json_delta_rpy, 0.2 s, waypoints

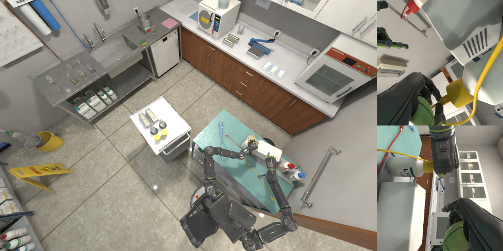R 637 90 211, 80 -9 -60, 28 93 23, 71, tips 15 -12 123, 15 104 124, 7 43 74, -10 40 66, -21 39 60. L 648 316 209, 79 62 3, -61 78 -10, 0, tips 15 -37 106, 19 -54 109, 7 -45 62, -10 -43 56, -22 -42 51. Base. Camera -116 341 1513, 24 32 -91, 81 -59 1

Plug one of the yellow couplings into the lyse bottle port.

{"right": {"position": {"x": 1.0, "y": 0.3, "z": -0.2}, "rotation": {"roll": 0.0, "pitch": 0.1, "yaw": 0.0}, "thumb": {"thumb_x": 0.0, "thumb_y": -0.1, "thumb_z": 0.0}, "index": {"index_x": 0.3, "index_y": 1.4, "index_z": -0.7}, "middle": {"middle_x": 0.0, "middle_y": 0.0, "middle_z": 0.1}, "ring": {"ring_x": -0.1, "ring_y": 0.4, "ring_z": -0.5}, "little": {"little_x": 0.5, "little_y": 0.1, "little_z": -0.8}}, "left": {"position": {"x": 0.0, "y": 0.0, "z": -16.0}, "rotation": {"roll": 0.1, "pitch": 1.1, "yaw": 0.0}, "thumb": {"thumb_x": 4.9, "thumb_y": -13.4, "thumb_z": -7.7}, "index": {"index_x": 3.3, "index_y": 14.2, "index_z": -9.6}, "middle": {"middle_x": 0.0, "middle_y": 0.0, "middle_z": -0.1}, "ring": {"ring_x": -0.2, "ring_y": -0.2, "ring_z": -0.3}, "little": {"little_x": 0.6, "little_y": -0.2, "little_z": 0.8}}, "base": {"forward": -0.1, "left": 0.0, "turn_left": 0.0}}
